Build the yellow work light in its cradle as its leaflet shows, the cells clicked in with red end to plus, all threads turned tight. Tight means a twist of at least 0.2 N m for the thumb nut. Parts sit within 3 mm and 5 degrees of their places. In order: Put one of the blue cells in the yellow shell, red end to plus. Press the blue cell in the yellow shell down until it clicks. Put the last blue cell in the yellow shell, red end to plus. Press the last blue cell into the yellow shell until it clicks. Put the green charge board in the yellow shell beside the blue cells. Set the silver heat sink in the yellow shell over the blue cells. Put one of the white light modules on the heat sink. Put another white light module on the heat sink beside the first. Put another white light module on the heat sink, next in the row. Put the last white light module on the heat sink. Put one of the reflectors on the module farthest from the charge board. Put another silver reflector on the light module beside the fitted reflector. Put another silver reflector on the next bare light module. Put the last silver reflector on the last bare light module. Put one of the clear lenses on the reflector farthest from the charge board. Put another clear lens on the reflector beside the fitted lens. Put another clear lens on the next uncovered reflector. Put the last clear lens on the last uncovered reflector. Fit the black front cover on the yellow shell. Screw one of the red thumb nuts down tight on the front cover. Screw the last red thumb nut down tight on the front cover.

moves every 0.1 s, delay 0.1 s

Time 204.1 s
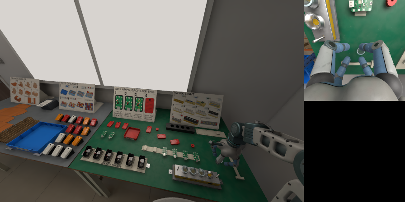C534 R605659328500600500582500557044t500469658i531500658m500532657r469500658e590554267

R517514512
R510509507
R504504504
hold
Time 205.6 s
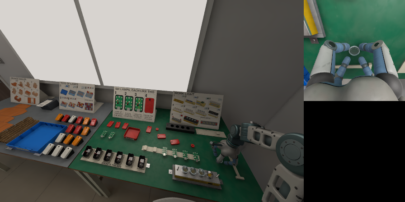C534 R611670333500600500582500557044t500469658i531500658m500532657r469500658e594558280

R500503500
hold
R500500500
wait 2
Rt500506500i494500500m500495500r506500500
hold
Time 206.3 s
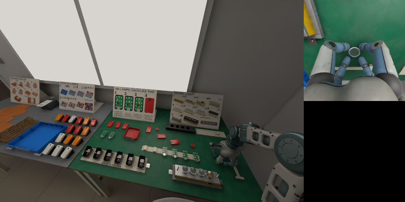C534 R611671333500600500582500557044t500469658i531500658m500532657r469500658e595559281

Rt500506500r506500500
Rt500506500i494500500m500495501r506500500
Rt500506500i494500500m500495500r506500500
Rt500506500i494500500m500495500r506500500
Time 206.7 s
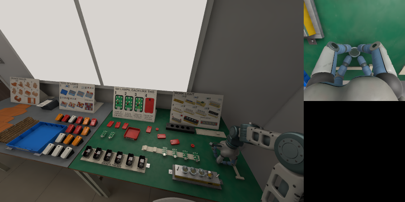C534 R611671333500600500582500557032t500476658i525500658m500527657r475500658e595559281

Rt500500499i500500499m500494499r501500499
Rt500505498i493500497m500494498r507500497
Rt500507496i490500495m500492496r510500495
Rt500507497m500493497
hold
Ri491500496m500493496r509500496
Rt500507497i490500496m500491496r510500495
Ri489500495m500490495r512500495
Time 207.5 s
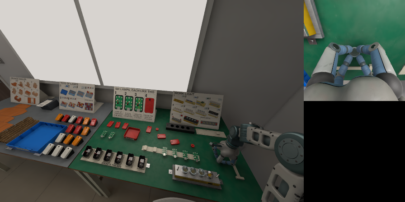C534 R611671333500600500582500557024t500479657i522500657m500522657r479500657e595559281

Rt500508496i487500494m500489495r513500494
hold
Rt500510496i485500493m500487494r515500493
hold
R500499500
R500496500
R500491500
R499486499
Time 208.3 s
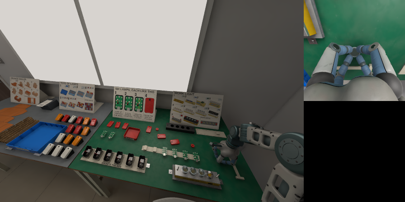C534 R611670333500600500582500557023t500480657i521500657m500522657r479500657e594559280

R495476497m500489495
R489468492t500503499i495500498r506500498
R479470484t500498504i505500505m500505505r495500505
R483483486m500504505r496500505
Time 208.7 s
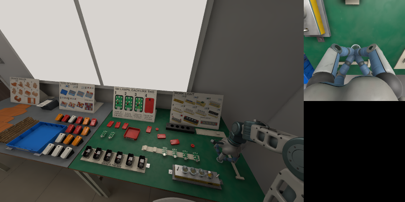C534 R609661331500600500582500557006t500488654i511500652m500512653r490500653e592556273

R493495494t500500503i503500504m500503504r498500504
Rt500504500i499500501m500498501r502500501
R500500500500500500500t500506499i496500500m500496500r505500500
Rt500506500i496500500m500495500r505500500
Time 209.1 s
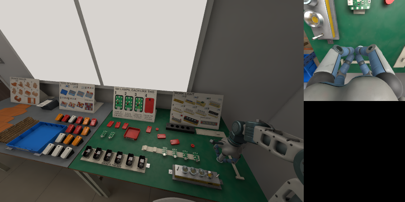C534 R605656328500600500582500557010t500487658i514500657m500516657r487500658e589554268

Rt500505500i496500500m500495500r505500500
Rt500500499i502500500m500501500r499500499
Rt500483500i514500500m500514500r485500499
Rt500482499i519500499m500519499r480500498
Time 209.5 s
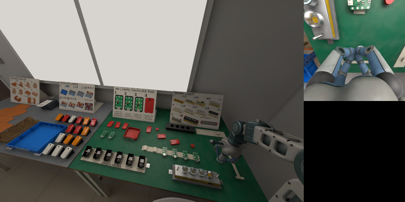C534 R605656328501600500582499557004t500489659i513500658m500513658r488500659e589554267

Rt500482499r483500499
hold
Rr496500500
hold
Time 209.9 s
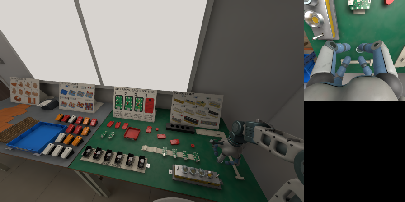C534 R605656328501600500582499557042t500470658i530500657m500530657r470500657e589554267

hold
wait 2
R503504503
R507508505
R512515509
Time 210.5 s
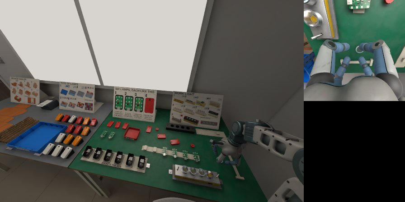C534 R606657328501600500582499557044t500468657i532500657m500532657r469500657e590554268

R515519511
R513517510
R509511507
R504505503
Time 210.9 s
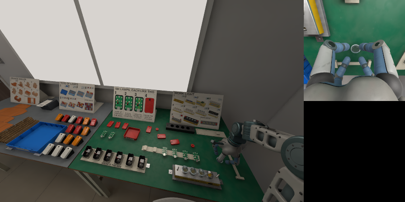C534 R611664332500600500582500558044t500468657i532500657m500532657r469500657e593557276

hold
R500500500
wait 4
R500503500
R500506500500500501500
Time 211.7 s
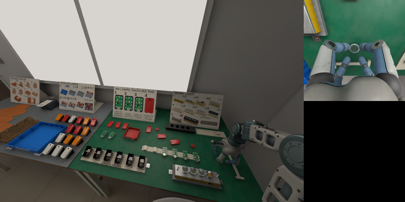C534 R612665333501600500582499557044t500468657i532500657m500532657r469500657e593557277

R500510501
R500513501
R500512500
R500508500
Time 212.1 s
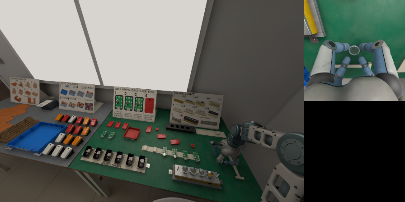C534 R612669333500600500582500557044t500468657i532500657m500532657r469500657e594558280

hold
hold
R500500500
hold
hold
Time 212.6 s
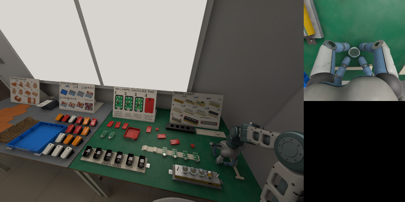C534 R612671333500600500582500557044t500468657i532500657m500532657r469500657e595559281

Rt500505500i496500500m500496500r505500500
hold
Rt500505500i496500500m500496500
Rt500505500i496500500m500496500r505500500
Rt500505500i496500500m500496500r505500500
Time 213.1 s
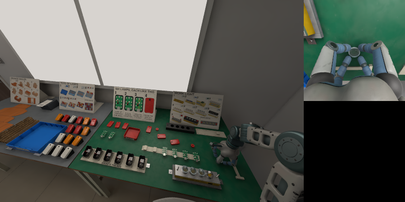C534 R612671333500600500582500557035t500473657i528500657m500528657r473500657e595559281

Rt500505500i496500500m500496500r505500500
Rt500505500i496500500m500496500r505500500
Rt500499500i496500500m500500501r499500500
Rt500501500i500500501m500499500r501500500
Rt500505498i495500498m500493497r507500497
Rt500507497i494500497m500491496r510500496
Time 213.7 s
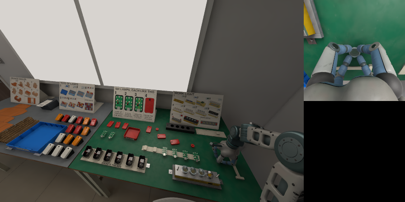C534 R612671333500600500582500557028t500478658i524500658m500524658r477500658e595559281

Rt500507497i493500496r510500496
Ri493500497r507500497
Ri492500497m500492497r508500497
Rt500506497i491500496m500491496r509500496
Rt500507497i490500496m500489496r511500496
Rt500508497i489500495m500488495r512500495
Rt500506498i491500496m500490496r510500496
Rt500507497i490500495m500489495r511500495
Rt500509496i487500494m500487494r513500494
R500499500m500486493r514500493
R500496500
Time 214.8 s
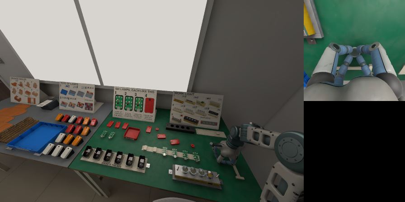C534 R612671333500600500582500557023t500480657i522500656m500522657r480500657e595559281

R500492500t500507497i489500496m500488495r512500495
R499486499t500506497i491500496m500491496r509500496
R495476496
R489467492
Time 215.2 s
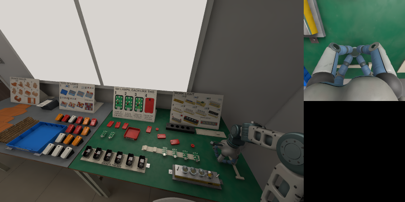C534 R612668333500600500582500557023t500480657i522500657m500522657r480500657e594558279

R478468484m500490495r510500495
R467475475t500508497i489500495m500488495r512500495
R462480470i487500494m500487494r513500493
R460482469t500509496m500486493r514500493
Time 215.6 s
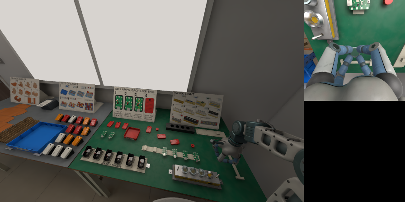C534 R603655326500600501582499557023t500480657i522500657m500522657r480500657e588553265

R460483469
R460486470m500486494
R466497473
R473508479e504500488
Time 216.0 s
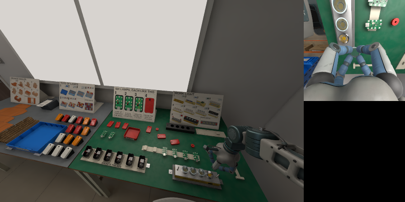C534 R586648313501600501582499557023t500480657i522500657m500522657r480500657e586553247

R484513488e501497500
R494513495e498497506
R499508498e497500505
R500503501t500507497i489500495m500488495r511500495e499500502
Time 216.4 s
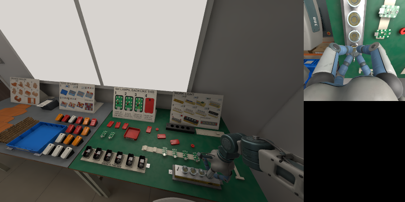C534 R579652308501600500582499557023t500480657i522500657m500522657r480500657e587553245

Rt500506498i491500496m500491496r509500496
hold
hold
Rt500506497
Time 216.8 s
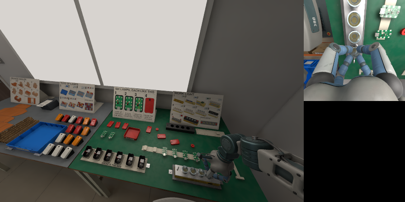C534 R579653307500600500582500557023t500480657i522500657m500522657r480500657e587553245

hold
hold
R500503499
R499506499
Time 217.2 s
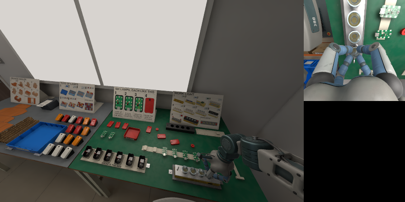C534 R579653307500600500582500557023t500480657i522500657m500522657r480500657e587553245

R499508499
R500507500
R500504500
hold
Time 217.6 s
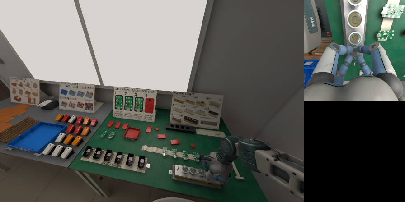C534 R579656307500600500582500557023t500480657i522500657m500522657r480500657e587553246

hold
Rt500503499i495500498m500495498r505500498
Rt500501500i499500500m500499500r500500499
R500499500t500498500i502500500m500502500r498500500
R500498500t500496500i504500500m500504500r496500500
R500493500t500488500i511500500m500511500r489500500
R500487501t500477500i523500500m500523500r477500500
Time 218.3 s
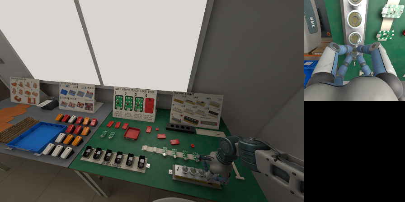C534 R579656307500600500582500557027t500478657i524500657m500524657r477500657e587553246

R498481510t500468500i532500500m500531500r468500500
R494479522t500476500i524500500m500523500r475500500
R490489537499501500500
R488500547m500505500
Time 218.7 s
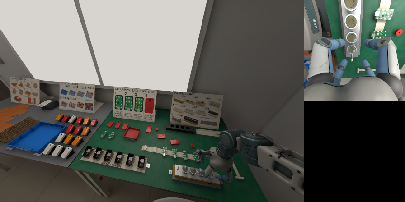C534 R577649312500600500582500557085t500448658i551500657m500551658r449500658e587553247

R487507552
R487507552
R487507551e491510549
R486508552e491512547
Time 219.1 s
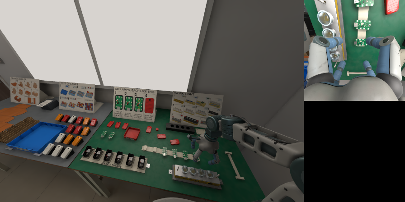C534 R572650332500600499582501557093t500444658i556500657m500556658r444500657e584553269

R486508552e491514546
R487507551501501500500
R487508551
R486507553
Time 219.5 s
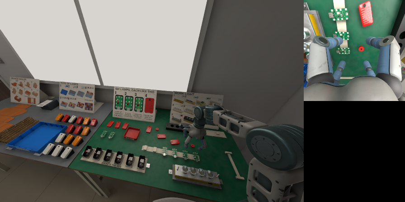C534 R566653354500600499583501556093t500444658i556500657m500556658r444500657e579559290

R486507552
R487507552
R487508552
R487508551
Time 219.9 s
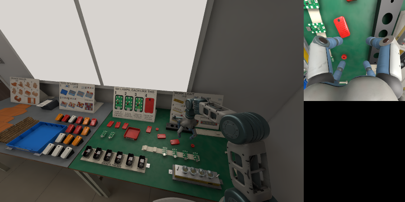C534 R561656376500600498583501556093t500444658i556500657m500556658r444500657e574566310

R488507547502501499500
R489507541
R493509526
R498511512501500500500
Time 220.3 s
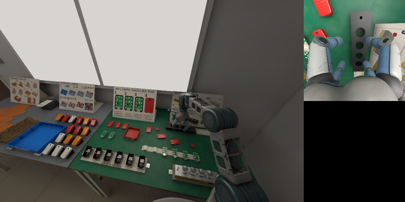C534 R555659396500600499583500555093t500444658i556500657m500556658r444500657e568575328

R501507503
hold
hold
hold
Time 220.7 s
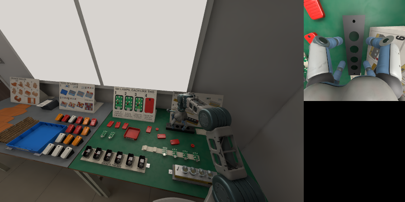C534 R555662399500600500583500555093t500444658i556500657m500556658r444500657e567578330

hold
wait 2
R500503500
R499507500e501506500
R499513499500499500500
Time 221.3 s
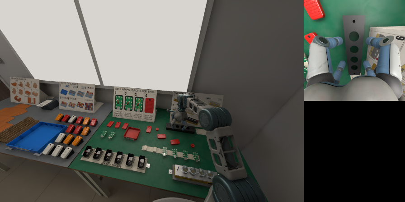C534 R555662399500600500583500555093t500444658i556500657m500556658r444500657e567578330

R500516499
R500514500
R500509501
R500505500
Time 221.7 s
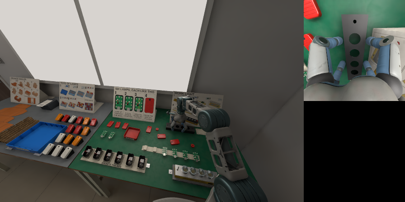C534 R555668399500600500583500556093t500444658i556500657m500556658r444500657e567581331

hold
hold
hold
Rt500505500i495500500m500495500r505500500
hold
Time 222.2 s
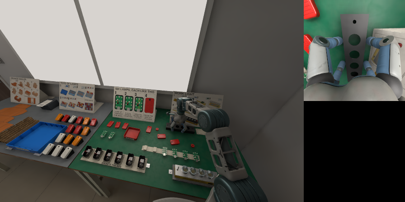C534 R554669399500600500583500556093t500444658i556500657m500556658r444500657e567581332

Rt500505500i495500500m500495500r505500500
Rt500505500i495500500m500495500r505500500
Rt500501500i499500500m500495500r505500500
Rt500503499i496500499m500495499
Rt500506499i489500499m500490498r510500499
Rt500511498i483500497m500484497r516500497
Rm500484497
hold
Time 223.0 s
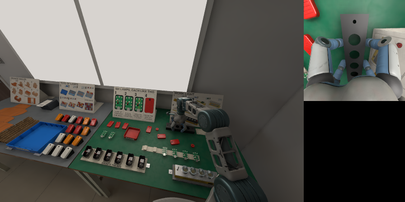C534 R555669399500600500583500556080t500451657i550500657m500550657r450500657e567581332

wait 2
R500497500
R500495500
R500491500
R500485498
R500474492
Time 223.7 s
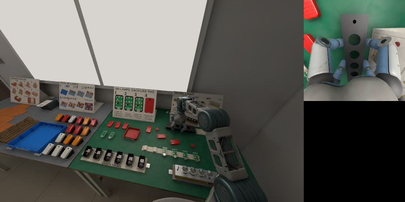C534 R555668399500600500583500556080t500451657i550500657m500550657r450500657e567580331

R501468483
R502472467
R502481454
R502486447
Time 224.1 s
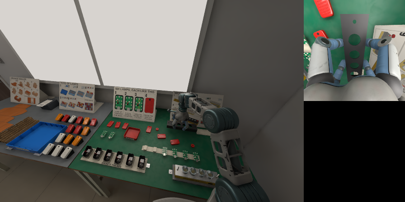C534 R555656391500600500583500556080t500451657i550500657m500550657r450500657e569572322

R501489446
R501490446499499500500
R502490446
R502489445
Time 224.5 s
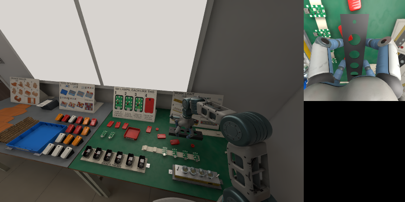C534 R556651369500600501583499556080t500451657i550500657m500550657r451500657e573562302

R501489445
R501490446
R502490446
R502490446
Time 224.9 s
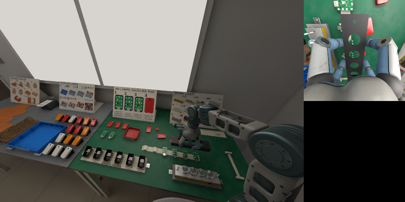C534 R556647346500600501583499556080t500451657i550500657m500550657r451500657e578555282

R501490446499499501500
R501492446e513498451
R502496448
R501512460
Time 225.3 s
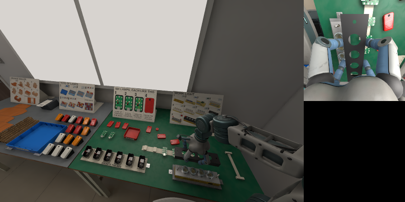C534 R557643323500600501582499557080t500451657i550500657m500550657r451500657e585553260

R500527477
R500528491
R500518497499500500500
R500509499
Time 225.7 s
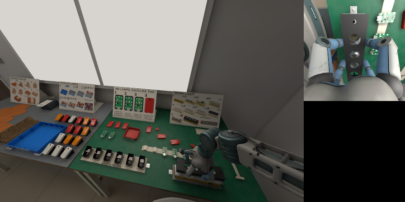C534 R558651311500600501582500557080t500451657i550500657m500550657r451500657e586552253

hold
hold
hold
hold
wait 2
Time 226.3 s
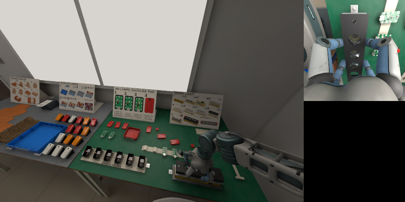C534 R558654311500600500582500557080t500451657i550500657m500550657r450500657e586552255

R500501500
R500503500
R500504500
R500505500
R500505500
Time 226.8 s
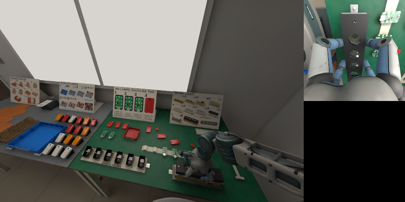C534 R558655311500600500582500557080t500451657i550500657m500550657r450500657e585552255

R500505500
R500505500
R500505500
R500505500
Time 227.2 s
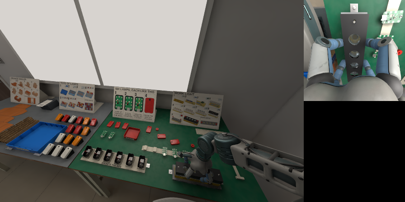C534 R558657311500600500582500557080t500451657i550500657m500550657r451500657e585553257

R500505500
R500504500
hold
hold
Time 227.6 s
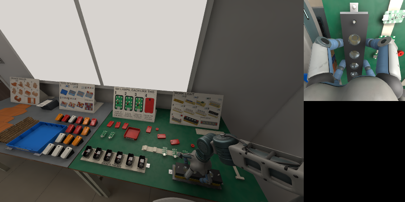C534 R558659311500600500582500557080t500451657i550500657m500550657r451500657e584553258

Rt500507499i489500498m500489498r512500498
R500499500t500502499i496500499m500496499r504500499
Rt500499500i501500500m500501500r499500500
R500498500t500497500i503500500m500503500r497500500
R500495500t500495500i505500500m500505500r495500500
R500490500t500494500i506500500m500506500r494500500
R500483500t500495500i505500500m500505500r495500500
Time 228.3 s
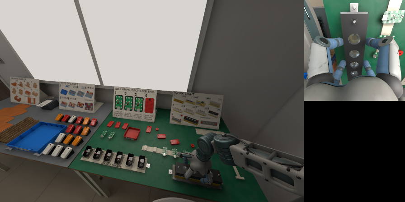C534 R558657311500600500582500557088t500446657i554500657m500554657r447500657e585553257

R500479500t500498500i502500500m500502500r497500500
R500482500r499500500
R500488500
R500494500
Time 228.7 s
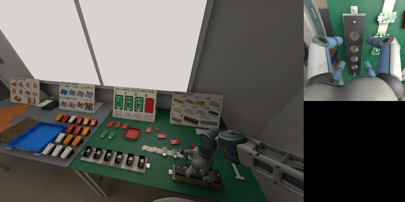C534 R558650311500600500582500557094t500443657i557500657m500557657r443500657e587553253

hold
hold
hold
R499495502500497500500t500512500i488500500m500488500r512500500
R497490506500493500500
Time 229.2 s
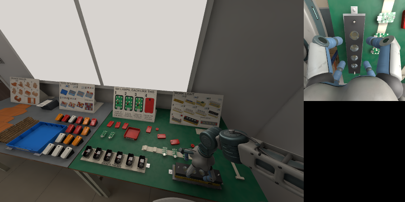C534 R558649311500600500582500557094t500443657i557500657m500557657r443500657e587553253

R490493518500487500500t500512500i488500500m500488500r512500500
R483500531500482500500t500512500i488500500m500488500r512500500
R478505541500477500500t500511500i488500500m500488500r512500500
R475507545500475500500t500507500i492500500m500492500r508500500
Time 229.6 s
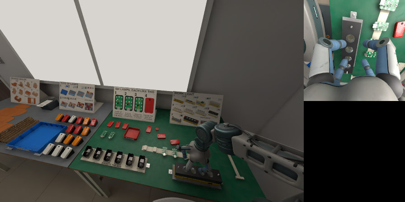C534 R554647318500600500571500571067t500458657i544500657m500543658r456500658e585553260

R474508546501474500500t500503499i494500498m500494498r506500498
R474509547501474500500t500503500i496500500m500496500r504500500
R474508547501474500500t500503500i495500499m500495499r505500499
R474508547501474500500t500506498i491500497m500490497r510500497
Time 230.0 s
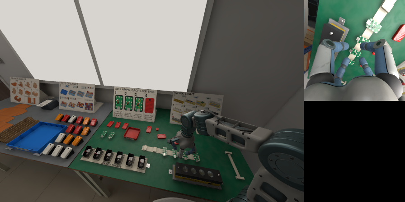C534 R543650337500600499539501592050t500465657i534500657m500534657r466500657e575554281

R474508546501473500500t500501500i499500500m500498500r502500500
R474508546501473500500t500504499i494500498m500494498r506500498e477516541
R474508547501474500500t500499501i502500501m500501501r498500501e476519541
R475508547501474500500t500498501i503500502m500504502r496500502e477520539
